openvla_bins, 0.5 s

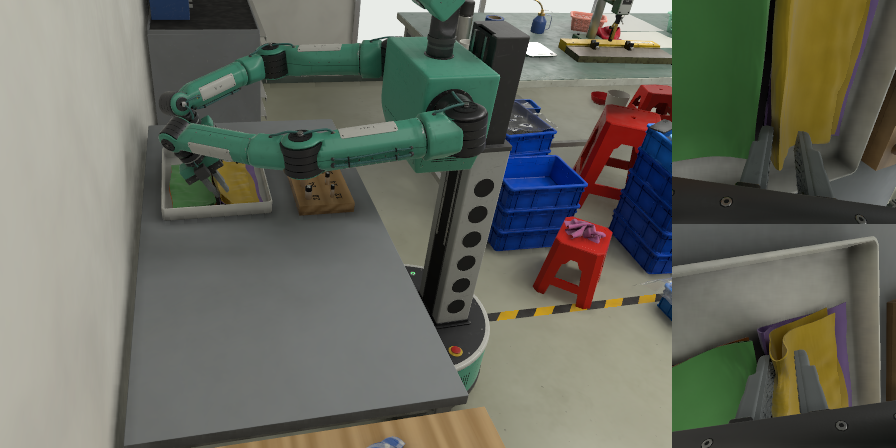R -373 -209 1825, 44 65 62, 87 -48 -11, 20. L -326 -96 1669, 44 66 61, 87 -48 -10, 20. Base. Camera 938, 6 -82 -57

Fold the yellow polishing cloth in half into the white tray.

118 110 113 123 119 140 67 118 111 113 126 119 140 68 128 128 128
